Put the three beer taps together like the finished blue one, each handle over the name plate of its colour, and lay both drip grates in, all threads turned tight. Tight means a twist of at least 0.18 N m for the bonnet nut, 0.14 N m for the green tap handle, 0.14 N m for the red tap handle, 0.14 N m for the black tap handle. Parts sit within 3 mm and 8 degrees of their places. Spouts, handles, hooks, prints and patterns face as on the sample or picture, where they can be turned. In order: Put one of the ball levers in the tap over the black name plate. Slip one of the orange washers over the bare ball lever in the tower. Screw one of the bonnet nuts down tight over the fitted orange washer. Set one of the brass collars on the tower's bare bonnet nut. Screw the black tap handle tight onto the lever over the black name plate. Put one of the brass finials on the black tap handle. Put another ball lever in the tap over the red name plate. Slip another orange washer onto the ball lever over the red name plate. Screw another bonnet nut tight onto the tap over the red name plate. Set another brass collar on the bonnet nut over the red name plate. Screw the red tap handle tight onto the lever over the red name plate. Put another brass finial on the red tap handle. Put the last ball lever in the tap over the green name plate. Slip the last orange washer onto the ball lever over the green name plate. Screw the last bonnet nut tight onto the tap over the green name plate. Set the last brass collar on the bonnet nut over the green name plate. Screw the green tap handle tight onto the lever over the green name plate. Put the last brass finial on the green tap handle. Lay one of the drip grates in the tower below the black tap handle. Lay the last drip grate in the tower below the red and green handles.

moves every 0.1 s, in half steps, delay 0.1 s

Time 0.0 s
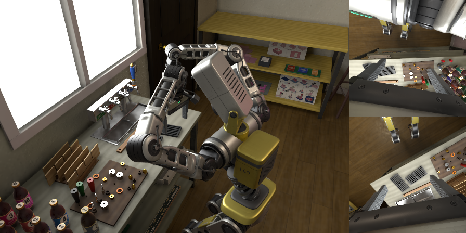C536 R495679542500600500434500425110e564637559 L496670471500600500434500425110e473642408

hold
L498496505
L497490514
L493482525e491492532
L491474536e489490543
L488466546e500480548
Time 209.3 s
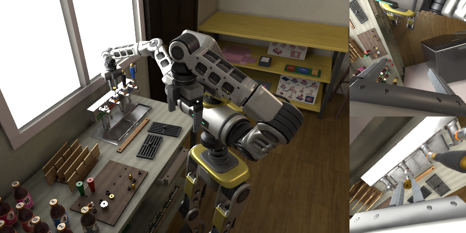C536 R407711610500600500578500563020e474640588 L503622415500600500556500417110e559601384

R500512500
R500510500
R500510500
R500512500
R500512500
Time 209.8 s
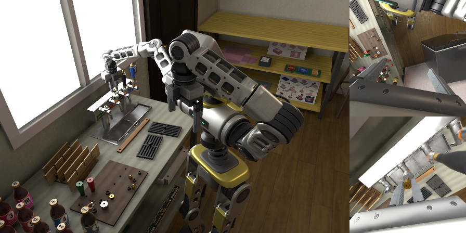C536 R407714610500600500578500563020e474641588 L503622415500600500556500417110e559601384

R500510500e501508502
R498506501500494500500e501510502
R498502501500486500500
R500500500500474500500
R501502497500466500500
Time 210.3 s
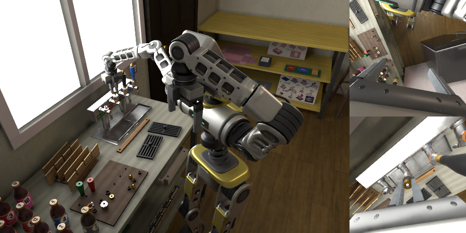C536 R407717610500600500574500567020e473643589 L503622415500600500556500417110e559601384

R504502498500462500500
R503500501500462500500
R501500502500462500500
R499502503500462500500
R498502501500462500500
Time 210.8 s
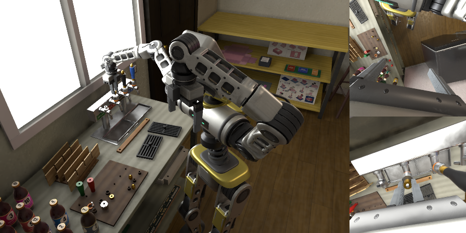C536 R407717610500600500544500590020e474643589 L503622415500600500556500417110e559601384

R497500497500462500500
R499500498500462500500
R502502499500466500500
R503506501500480500500
R500508500
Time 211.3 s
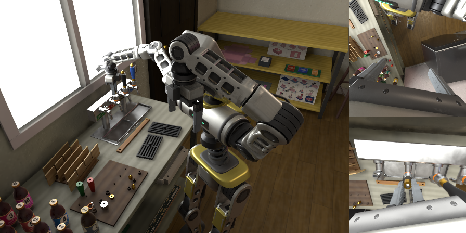C536 R407717610500600500512500599020e474644589 L503622415500600500556500417110e559601384

R500510500
R500510500500500500500
R500508500
R500506500500500500515
hold
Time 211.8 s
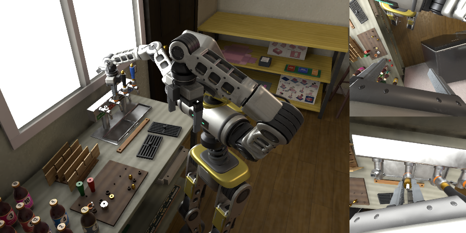C536 R407720610500600500510500599020e473645589 L503622415500600500556500417110e559601384

hold
hold
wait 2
R500484500
R499466498
R500450494e514492503
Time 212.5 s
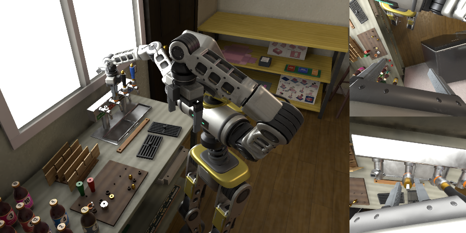C536 R407719610500600500510500599035e473644589 L503622415500600500556500417110e559601384

R498448486500496500500
R496464463500488500500
R493488436500482500500
R491510413500476500500
R490524401500470500509
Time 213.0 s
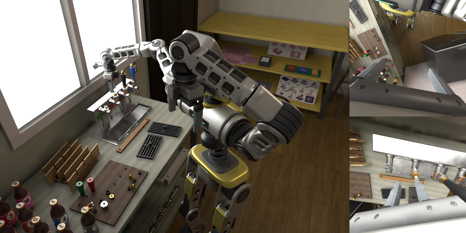C536 R406709601500600500502500600035e476641589 L503622415500600500556500417110e559601384

R489532394498468501500
R489536394498468501500
R489536394500468500500
R489536394500468500500
R489534394500468500500
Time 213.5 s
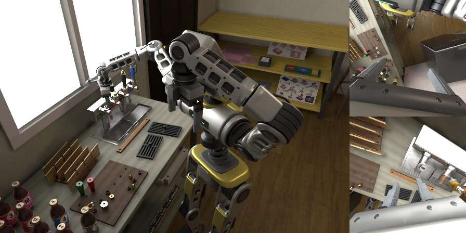C536 R403717573499600500473499596044e472643588 L503622415500600500556500417110e559601384

R487534395498468501500
R488534397497468499500
R490536396499468498500
R489536394500468500500
R489534394500468500500
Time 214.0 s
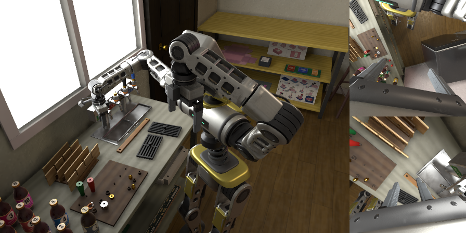C536 R401727544500600500445500584044e459655583 L503622415500600500556500417110e559601384

R489534394500468500500
R488534397500468500500
R488534397498468501500e452554442
R489534394498468501500
R489534394501468502500
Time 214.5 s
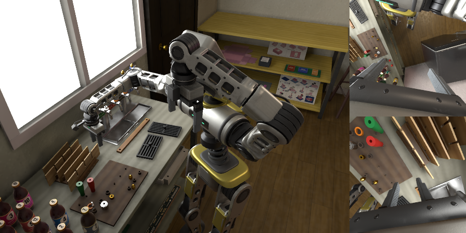C536 R397737513500600499421501561044e442675566 L503622415500600500556500417110e559601384

R490536396500468500500
R489536399500470500500
R489536405500472500500
R492538421499474503500
R495538439499478503500
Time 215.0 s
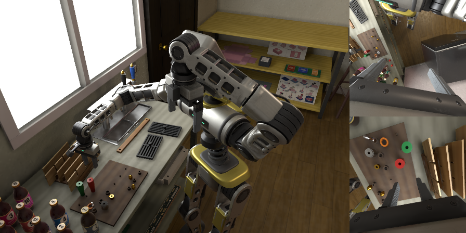C536 R395746487501600500407501538044e435685547 L503622415500600500556500417110e559601384

R496534463500488500500
R497526482500494500500
R500516494
hold
hold
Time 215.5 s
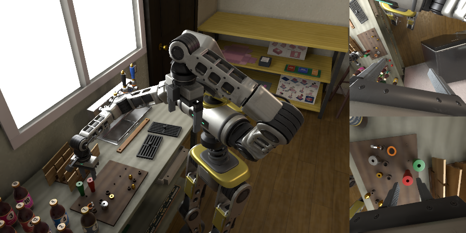C536 R394754478500600500404500527044e433689538 L503622415500600500556500417110e559601384

hold
R501506502
R501516502
R500530500
R500536500
R500532500
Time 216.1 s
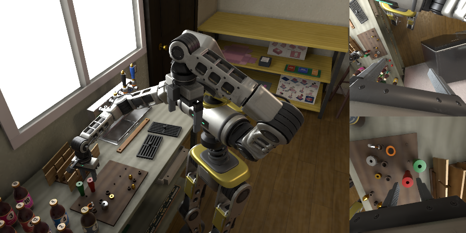C536 R394758478500600500404500527044e434690537 L503622415500600500556500417110e559601384

R500522500
R500512500
R500506500
R500504500
hold
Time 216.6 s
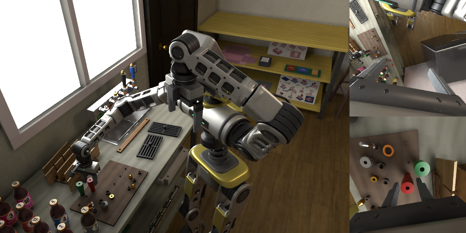C536 R394763478500600500404500527044e434692536 L503622415500600500556500417110e559601384

hold
R500500500500500500460
R500500500500500500460
R500500500500500500471
hold
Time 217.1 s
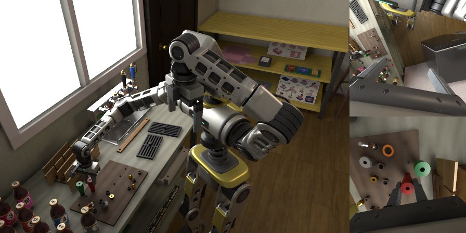C536 R394764478500600500404500527029e434692536 L503622415500600500556500417110e559601384

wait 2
R500482500
R502464504
R501446519500496500500
R504436542500492500500
R506436567500490500500
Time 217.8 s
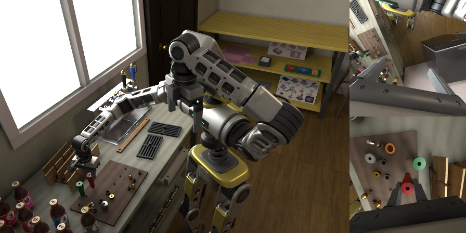C536 R394755481500600500403500525029e434689539 L503622415500600500556500417110e559601384

R509442585499486498500
R511448595499484498500
R511452597500484500500
R510454598502486499500
R510454598502486499500
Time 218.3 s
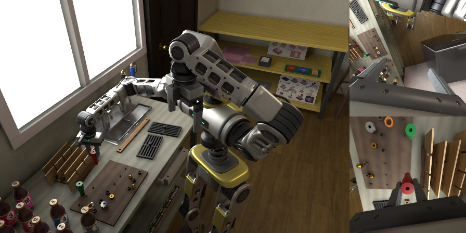C536 R397740505500600499401500512029e439678561 L503622415500600500556500417110e559601384

R510454598500486500500
R512454599499484498500
R510454599499484498500
R510454598500486500500
R510454598502486499500
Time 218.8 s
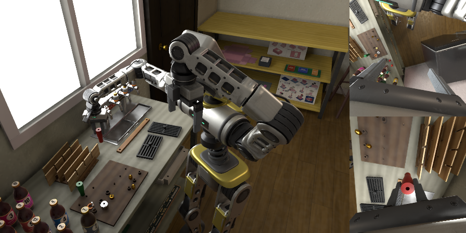C536 R399727532500600499400500498029e452662578 L503622415500600500556500417110e559601384

R510456598502484499500
R510456598500484500500
R510454599500486500500e553462524
R510454599500486500500e549470519
R510454598502484499500e543476515
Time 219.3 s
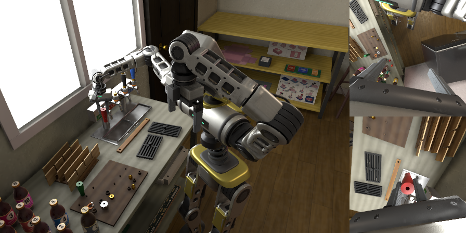C536 R402714559500600499401500484029e466649587 L503622415500600500556500417110e559601384

R510454598502484499500
R510454598500486500500
R510454599500486500500
R510454599502484499500
R511456595502484499500
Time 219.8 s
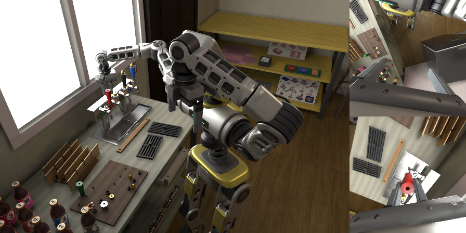C536 R405702587500600499405500470029e476643590 L503622415500600500556500417110e559601384

R509462591500486500500
R507474581500488500500
R507486566502490499500
R505502543503494501500
R501512523503496501500
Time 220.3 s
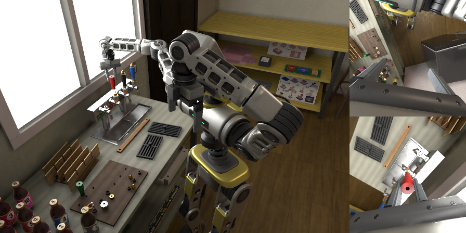C536 R407694608500600499409500459029e477642590 L503622415500600500556500417110e559601384

R500510511
hold
hold
hold
R501504497
R501508497
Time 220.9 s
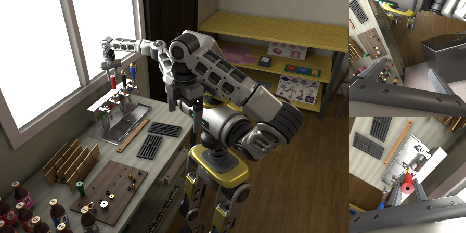C536 R407696610500600500409500458029e476643590 L503622415500600500556500417110e559601384

R502510499499492498500
R500510500499478498500
R500512500500468500500
R500512500500464500500
R500510500500462500500
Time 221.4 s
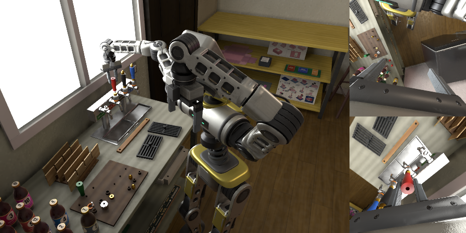C536 R407699610501600500418501443029e476643590 L503622415500600500556500417110e559601384

R499512498500462500500e499510503
R498518501500464500500e499512503
R498522501499464498500e498510501
R498502501499510498500
R498502501
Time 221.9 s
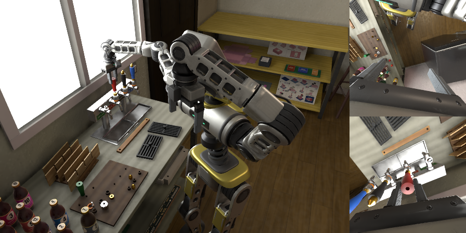C536 R407699610499600500439499421029e477645590 L503622414500600500556500417110e559601384

hold
hold
hold
hold
R500502500500516500500
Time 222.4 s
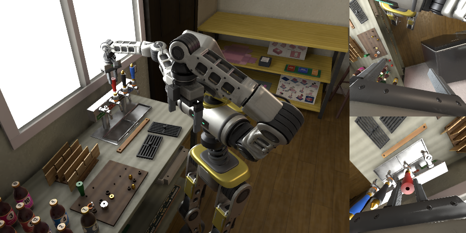C536 R407700610500600500431500428029e477645590 L503622415500600500556500417110e559601384

R500502500500534500500
R500502500500538500500
R500502500500538500500
R500504500500538500500
R502504499500538500500
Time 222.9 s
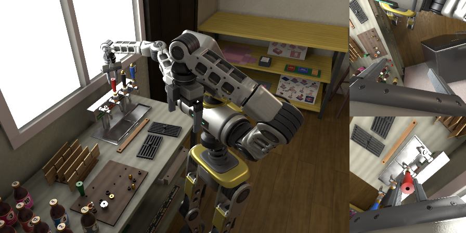C536 R407700610500600500412500452029e477644590 L503622415500600500556500417110e559601384

R502502499500538500500
R500500500500534500500
R500500500500506500500
R500500500500476500500
R500500500500462500500
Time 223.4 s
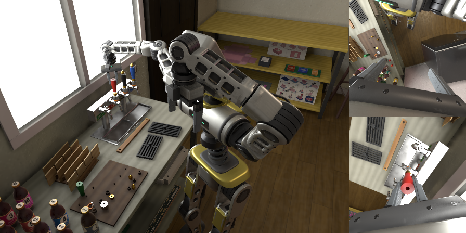C536 R407701610500600500406500467029e477643590 L503622415500600500556500417110e559601384

R500500500500462500500
R498500501500462500500
R498500501500462500500
R500500500500462500500
R500500500500462500500
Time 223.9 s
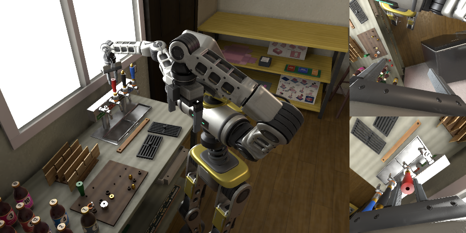C536 R407701610500600500421500438029e476644590 L503622415500600500556500417110e559601384

R500498500500462500500
R500498500500462500500
R500500500500462500500
R500500500500464500500e501508502
R500500500500478500500
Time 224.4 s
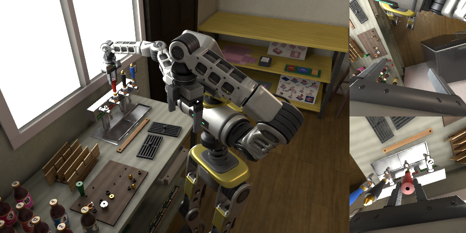C536 R407701610500600500451500413029e477645590 L503622415500600500556500417110e559601384

hold
hold
R500500500
R500502500
R500506500
R500508500
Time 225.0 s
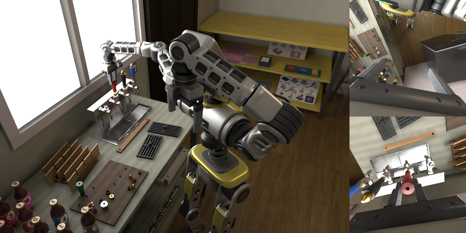C536 R407701610500600500454500411029e476645590 L503622415500600500556500417110e559601384

R500506500
R500504500500498500500
R500504500
hold
hold
hold
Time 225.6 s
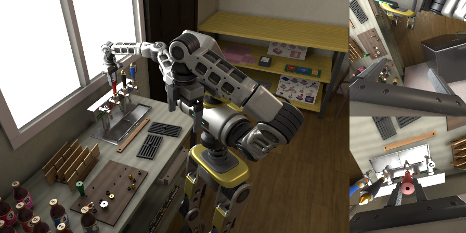C536 R407702610500600500455500411029e476645590 L503622415500600500556500417110e559601384

R500504500
R500506500
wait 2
R500506500500546500500
R500506500500592500500
R500506500499608498500
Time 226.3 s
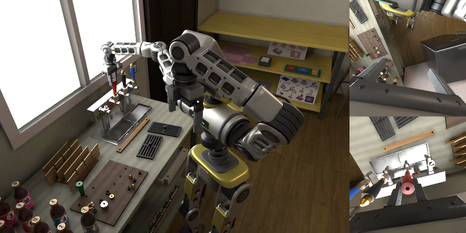C536 R407702610499600500443500418029e477645590 L503622415500600500556500417110e559601384

R500506500499610498500e497500499
R500506500499610498500
R500506500499610498500
R500506500499612498500
R499506498499612498500
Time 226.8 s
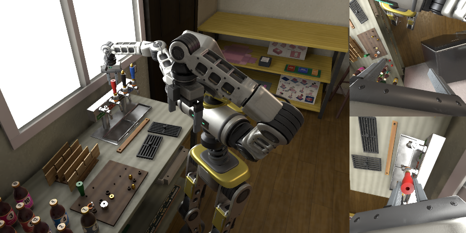C536 R407702610500600500400500505029e476643590 L503622415500600500556500417110e558601384

R499506498499610498500
R500506500500610500500e498498501
R500506500498610501500
R500506500497610499500
R497506499499610498500
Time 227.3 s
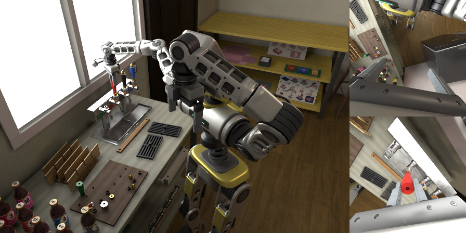C536 R407702610500600500453500588029e476641589 L503622415500600500556500417110e559601384

R497506499499610498500
R499506498500612500500
R499506498498612501500
R497506499498610501500e499496498
R497506499500610500500
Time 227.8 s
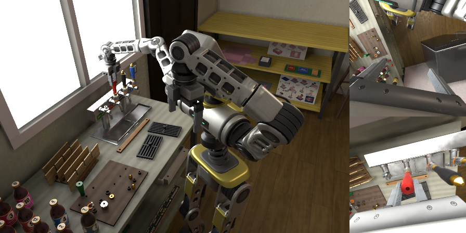C536 R407703610500600500560501580029e475638588 L503622415500600500556500417110e559601384

R497506499500610500500
R498506501498610501500
R498506501498610501500
R498506501500610500500
R497506499500610500500
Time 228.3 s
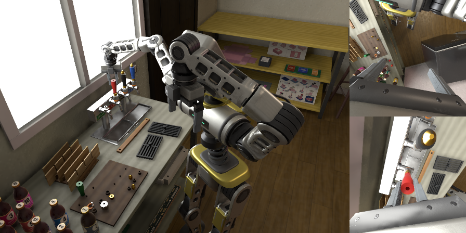C536 R407703610499600499600501501029e474635586 L503622415500600500556500417110e559601384

R497506499500612500500e493490494
R498508501500612500500
R498508501500610500500
R498508501500610500500
R498508501500604500500
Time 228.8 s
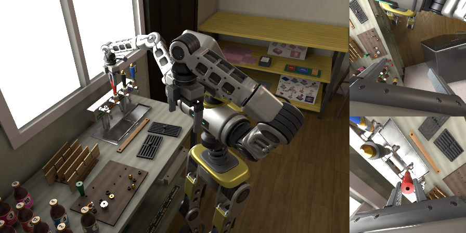C536 R407703610499600500552500415029e473631584 L503622414500600500556500417110e559601384

R498508501500574500500
R498508501500538500510
R498508501500516500500
Re502508506
hold
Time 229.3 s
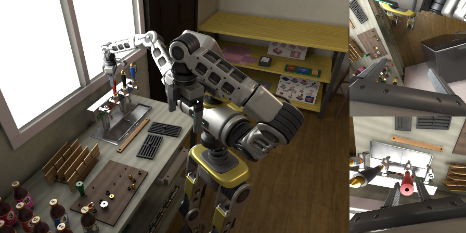C536 R407704610500600500498500400039e471628582 L503622415500600500556500417110e559601384

hold
hold
hold
R500500500500454500500
R500498500500406500500
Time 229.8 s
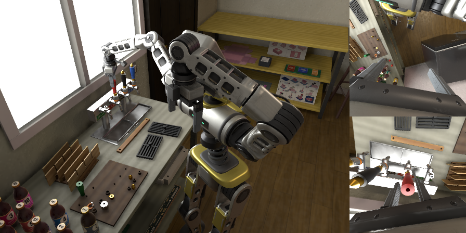C536 R407704610500600500502500400039e471629583 L503622415500600500556500417110e559601384

R500500500500390500500
R500500500500390500500
R500500500500390500500
R500500500501390502500
R500500500501390502500
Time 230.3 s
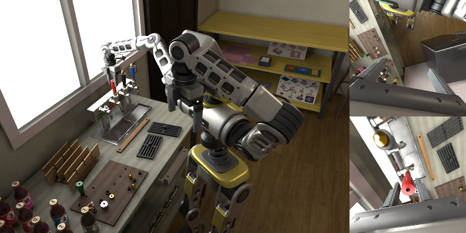C536 R407703610500600499586500450039e473633585 L503622415500600500556500417110e559601384

R500500500502388499500e508518510
R500500500502388499500
R500500500500390500500
R500500500500390500500
R500500500501390502500
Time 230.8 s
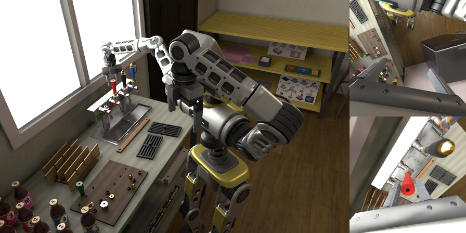C536 R407703610500600499587500550039e475637587 L503622415500600500556500417110e559601384

R500500500501390502500
R501498502500390500500
R500500500500388500500e502518506
R500500500500388500500
R500500500500390500500
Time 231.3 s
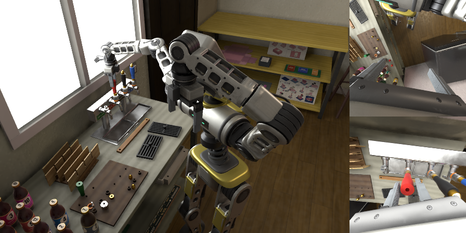C536 R407703610500600499501501600039e475640589 L503622415500600500556500417110e559601384

R500498500500390500500
R500500500501390502500
R500500500501390502500
R501498502500390500500
R500500500500390500500e502514504
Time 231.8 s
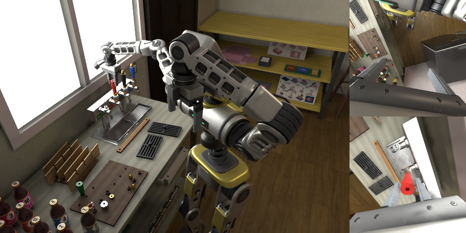C536 R407703610500600500414500551039e476642589 L503622415500600500556500417110e559601384

R499500498501388502500
R500500500501388502500
R501500502502390499500
R500500500502390499500
R499500498500390500500
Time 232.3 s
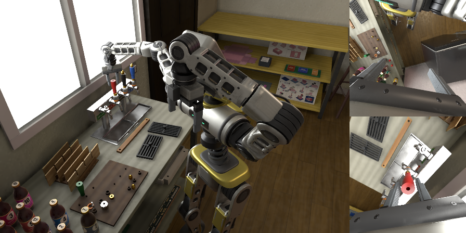C536 R407703610500600500412500452039e477644590 L503622415500600500556500417110e559601384

R500500500500396500500
R500500500500436500500
R500500500500478500500
hold
R500500500500500500461
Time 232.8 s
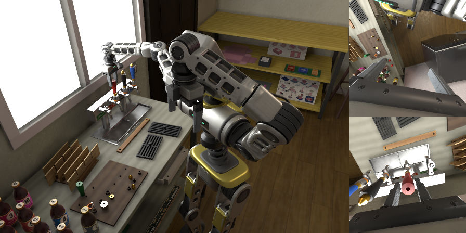C536 R407703610500600500455500411039e477645590 L503622415500600500556500417110e559601384

hold
hold
hold
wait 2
R500500500500546500500e501504502
R500500500500592500500
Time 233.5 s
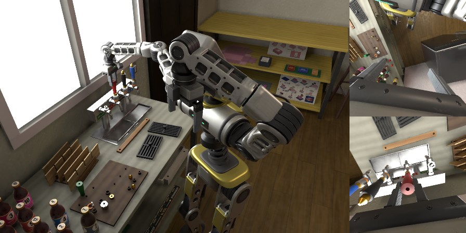C536 R407703610500600500451500413029e477645590 L503622415500600500556500417110e559601384

R500500500500610500500
R500500500500610500500
R500500500500610500500
R500500500498612501500e502498499
R500500500498612501500
